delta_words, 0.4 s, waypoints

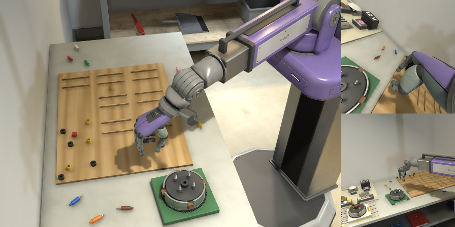R -57 862 805, -2 100 -2, -95 -2 -30, 12, tips 15 26 121, 15 70 122, 7 36 87, -8 31 78, -18 32 70. Base. Camera 1847, 0 67 74, 100 0 0

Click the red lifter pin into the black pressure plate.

R left 126 down 1 away 86 tipaway 1 open 1t500500500i500500500m500500500r500500500l500500500 B500500500
